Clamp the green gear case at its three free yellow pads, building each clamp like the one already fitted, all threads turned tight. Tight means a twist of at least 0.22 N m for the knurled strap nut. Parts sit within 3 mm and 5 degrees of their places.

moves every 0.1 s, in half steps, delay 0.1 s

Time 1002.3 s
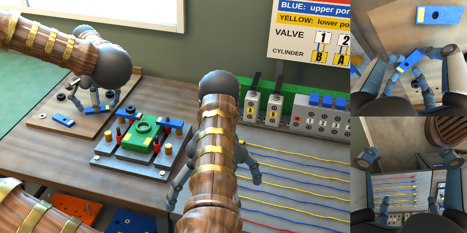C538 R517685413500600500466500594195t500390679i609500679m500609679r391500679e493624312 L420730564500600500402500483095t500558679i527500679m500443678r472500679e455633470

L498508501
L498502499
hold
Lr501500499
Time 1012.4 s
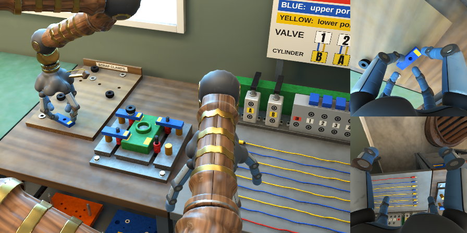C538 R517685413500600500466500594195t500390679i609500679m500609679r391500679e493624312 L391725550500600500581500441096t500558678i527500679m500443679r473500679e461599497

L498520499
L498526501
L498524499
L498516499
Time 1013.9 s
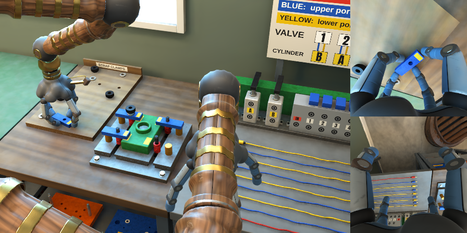C538 R517685413500600500466500594195t500390679i609500679m500609679r391500679e493624312 L391731550500600500580500440096t500558678i528500678m500442679r473500679e460604498

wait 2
Lm500500499
Lt500498501i496500500m500504500r503500500
Lt500496501i494500500m500505500r505500500
Lt500495500m500505500r505500500
Lt500494500i494500500m500505500r505500500
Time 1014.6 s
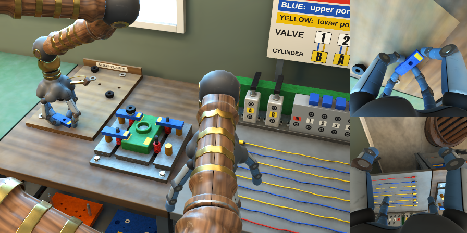C538 R517685413500600500466500594195t500390679i609500679m500609679r391500679e493624312 L391732550500600500580500441092t500556679i525500679m500445679r475500679e460604498

Lt500496499i495500498m500504499r504500498
Lt500491497i487501493m500513496r512500493
Lt500485495i480501488m500522493r520500488
Lt500483495i478500487m500524493r522500488
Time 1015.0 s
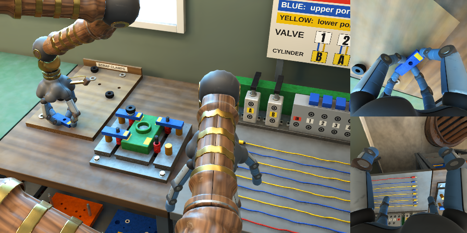C538 R517685413500600500466500594195t500390679i609500679m500609679r391500679e493624312 L391732550500600500580500441087t500553679i522500679m500447679r477500679e460605498

Lt500484495r521500488
Li479500488
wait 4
L498498501
L498488501
L498472501e505474503
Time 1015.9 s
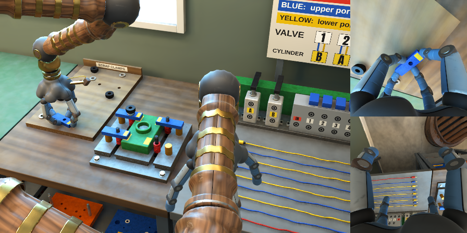C538 R517685413500600500466500594195t500390679i609500679m500609679r391500679e493624312 L391732550500600500580500440086t500553679i521500679m500447678r478500678e460605498

L499442498500502500500e510452497
L503416497500508500500
L519408487500526500500
L539416475500548500500e524450427
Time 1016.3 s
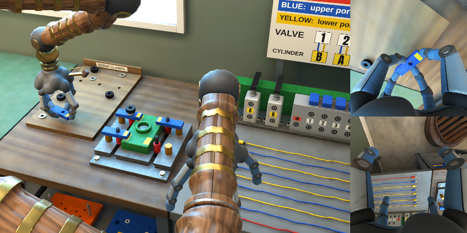C538 R517685414500600500466500594195t500390679i609500679m500609679r391500679e493624312 L392720550500600500579500438086t500553679i521500679m500447678r478500678e462596496

L563438463500564500500e524462403
L579462456498570501500e519482385
L584484451498576501500e515494376
L586494450500582500500e504504377
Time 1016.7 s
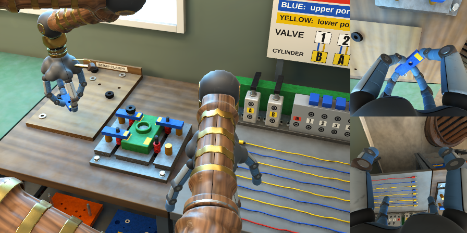C538 R517685413500600500466500594195t500390679i609500679m500609679r391500679e493624312 L405707542500600500545500411086t500553679i521500679m500447678r478500678e467588476

L584498451499584498500e498506385
L583498453499584498500e491510395
L579498456499584498500e486512402
L577498457499584498500e482518408
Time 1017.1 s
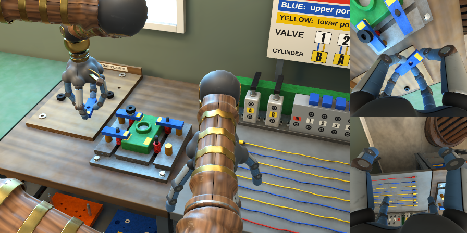C538 R517685413500600500466500594195t500390679i609500679m500609679r391500679e493624312 L424706532500600499483499402086t500553679i521500679m500447678r478500678e467590450

L579498456499582498500e479516413
L579498456499582498500e476516419
L579498454500584500500e475514428
L581498454499584498500e474516434
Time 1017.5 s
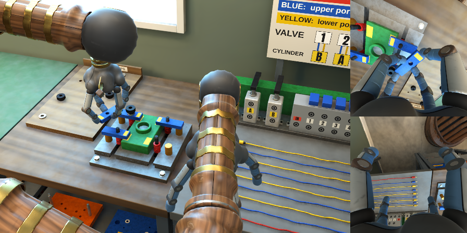C538 R517685413500600500466500594195t500390679i609500679m500609679r391500679e493624312 L442706522500600499427499432086t500553679i521500679m500447678r478500678e463593430

L585496453499582498500e473514439
L585498453499578498500e475512447
L587498452499574498500e478510456
L585500453499566498500e481512466
